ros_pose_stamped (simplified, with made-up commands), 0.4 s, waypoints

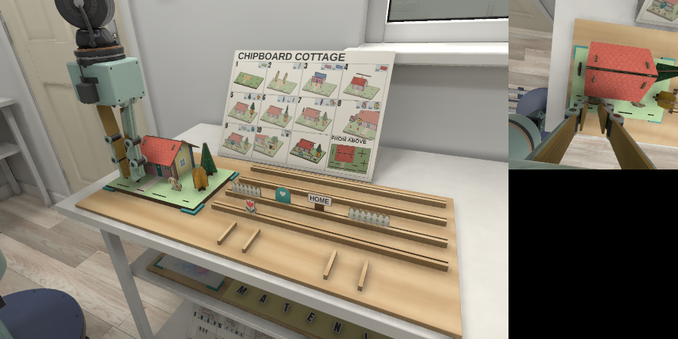R 332 -396 61, -1 0 -100, 0 -100 0, 25. Base. Camera -94 -961 382, 77 43 -47, 46 -89 -6
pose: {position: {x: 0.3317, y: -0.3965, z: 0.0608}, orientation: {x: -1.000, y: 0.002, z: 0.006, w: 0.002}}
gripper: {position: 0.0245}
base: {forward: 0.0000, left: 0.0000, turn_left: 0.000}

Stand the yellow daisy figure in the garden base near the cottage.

pose: {position: {x: 0.3299, y: -0.3965, z: 0.0577}, orientation: {x: -1.000, y: 0.001, z: 0.005, w: 0.001}}
gripper: {position: 0.0001}
base: {forward: 0.0001, left: 0.0001, turn_left: 0.000}
